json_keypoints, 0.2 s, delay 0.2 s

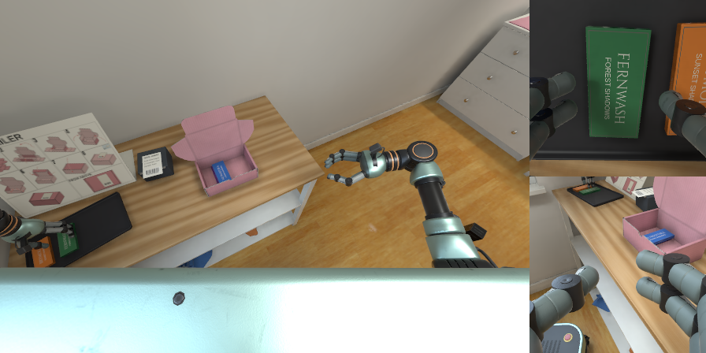R 449 -205 245, 0 96 -29, 100 0 0, 28, tips 0 -23 145, 12 22 146, -12 22 147. L 281 730 55, 0 0 -100, -55 84 0, 63, tips 0 41 146, 12 -39 147, -12 -39 147. Base. Head 0 60. Camera 118 1 770, 50 0 -86, 0 -100 0
{"right": {"points": [449.0, -320.1, 280.0, 425.4, -205.1, 245.4, 473.2, -205.2, 245.5], "thumb": [0.0, -23.1, 145.4], "index": [11.5, 21.8, 146.4], "middle": [-11.5, 21.8, 146.9]}, "left": {"points": [281.1, 730.1, 174.5, 258.5, 764.7, 54.5, 304.0, 695.4, 54.6], "thumb": [0.0, 40.6, 145.6], "index": [11.5, -39.4, 146.6], "middle": [-11.5, -39.3, 146.7]}, "base": [0.0, 0.0, 0.000], "head": [0.001, 1.042]}

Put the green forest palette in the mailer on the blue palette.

{"right": {"points": [449.8, -320.2, 279.7, 426.1, -205.3, 245.2, 474.0, -205.4, 245.2], "thumb": [0.0, -22.8, 145.2], "index": [11.5, 21.9, 146.3], "middle": [-11.5, 21.1, 146.9]}, "left": {"points": [290.5, 734.8, 140.8, 268.3, 769.0, 20.9, 312.6, 701.4, 20.6], "thumb": [0.0, 38.3, 145.6], "index": [11.5, -37.1, 146.6], "middle": [-11.5, -36.9, 146.7]}, "base": [-0.1, -0.1, 0.000]}
